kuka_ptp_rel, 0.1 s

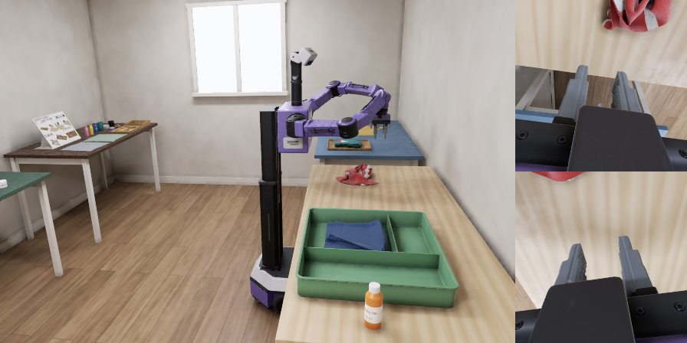R joints 92 28 108 89 -35 -139 22, 514 -90 308, 0 0 -100, 100 6 0, 40. L joints 126 46 64 98 -32 -107 -11, 507 210 304, 0 0 -100, -100 2 0, 30. Torso joints 776. Base. Camera 307 -2420 831, -19 94 -30, 98 19 -4

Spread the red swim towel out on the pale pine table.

R: PTP_REL {A1 -1.25, A2 -0.56, A3 0.72, A4 -0.07, A5 -0.95, A6 -0.25, A7 -3.38}
R: GRIP(29.8)
L: PTP_REL {A1 0.51, A2 0.77, A3 -0.56, A4 2.87, A5 -0.88, A6 1.32, A7 1.82}
L: GRIP(25.7)
